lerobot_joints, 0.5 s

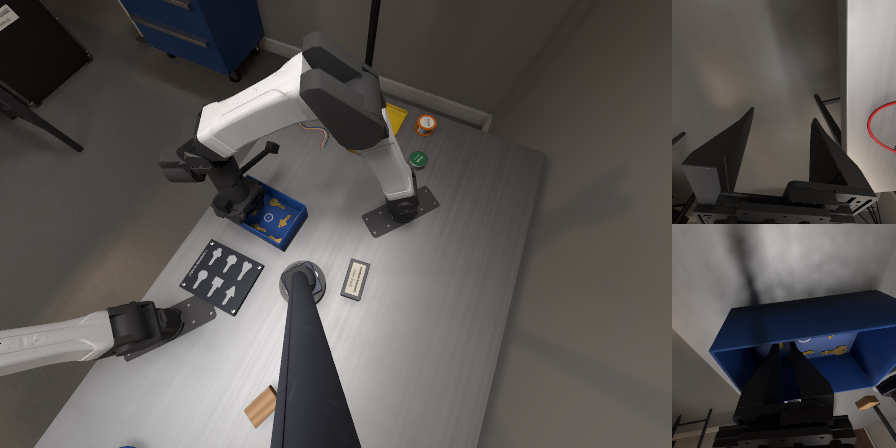R joints 63 26 92 63 79 -67, 230 16 30, -17 7 -98, -76 -64 9, 15. L joints -91 24 79 78 87 9, 70 629 106, 5 -3 -100, -98 -18 -5, 75. Camera -110 -25 619, 32 -16 -93, -45 -89 0
{"right_j1.pos": 63.1, "right_j2.pos": 26.3, "right_j3.pos": 92.1, "right_j4.pos": 62.8, "right_j5.pos": 79.5, "right_j6.pos": -66.6, "right_grip.pos": 20, "left_j1.pos": -91.1, "left_j2.pos": 23.9, "left_j3.pos": 79.3, "left_j4.pos": 78.4, "left_j5.pos": 87.0, "left_j6.pos": 9.0, "left_grip.pos": 100}

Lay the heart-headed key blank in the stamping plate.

{"right_j1.pos": 70.0, "right_j2.pos": 27.3, "right_j3.pos": 87.9, "right_j4.pos": 65.2, "right_j5.pos": 90.0, "right_j6.pos": -61.0, "right_grip.pos": 20, "left_j1.pos": -91.1, "left_j2.pos": 23.9, "left_j3.pos": 79.3, "left_j4.pos": 78.4, "left_j5.pos": 87.0, "left_j6.pos": 9.0, "left_grip.pos": 100}
